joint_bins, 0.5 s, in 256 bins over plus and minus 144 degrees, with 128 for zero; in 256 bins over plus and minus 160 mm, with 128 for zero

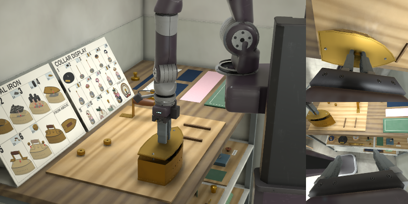R joints 9 40 -3 135 72 45 12, 352 -81 263, -1 68 -73, 100 1 -1, 94. L joints 99 7 72 101 106 0 51, 28 406 119, 1 0 -100, 97 -25 0, 21. Torso joints 836. Base. Camera -1384 240 818, 92 13 -37, 14 -99 1

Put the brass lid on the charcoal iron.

128 128 128 128 128 128 128 255 128 128 131 124 128 128 128 29 128 128 128 128
